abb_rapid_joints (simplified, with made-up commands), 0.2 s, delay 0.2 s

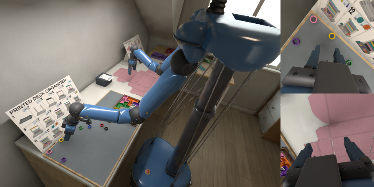R joints 16 23 86 0 -110 -16, 551 -351 139, 0 0 -100, 0 -100 0, 94. L joints 26 19 80 -2 -80 5, 572 464 88, 29 18 -94, 52 -86 0, 42. Torso joints 745. Base. Camera 51 830 869, 24 -75 -61, -91 -39 12
T_ROB_R: MoveAbsJ [16.1,23.4,86.2,0.1,-109.6,-16.1], v10, fine, tool0;
T_ROB_R: g_MoveTo 94.0;
T_ROB_L: MoveAbsJ [26.0,19.4,80.5,-1.9,-79.9,5.1], v10, fine, tool0;
T_ROB_L: g_MoveTo 41.7;
Set_torso [745.0];
Set_base [0.0,0.0,0.0];

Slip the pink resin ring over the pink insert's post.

T_ROB_L: MoveAbsJ [31.9,31.5,59.9,0.6,-67.9,-2.0], v500, fine, tool0;
Set_base [0.0,-0.1,0.0];
